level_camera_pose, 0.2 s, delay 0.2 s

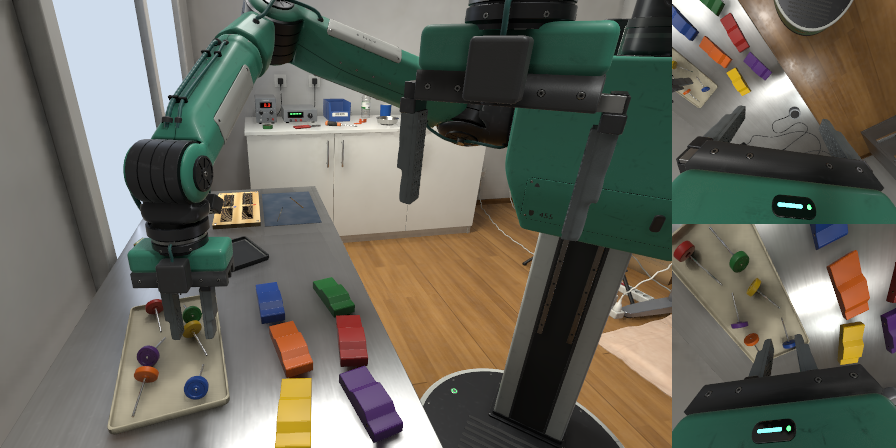R -182 335 403, 1 100 -6, 100 -1 5, 32. L 115 104 274, 0 100 0, 84 0 -55, 110. Camera 1238, 1 41 91, 100 -2 0
R455584351501600494600499505032 L529526319500600500584500445110

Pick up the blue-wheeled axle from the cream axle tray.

R454590349502600492599499511032
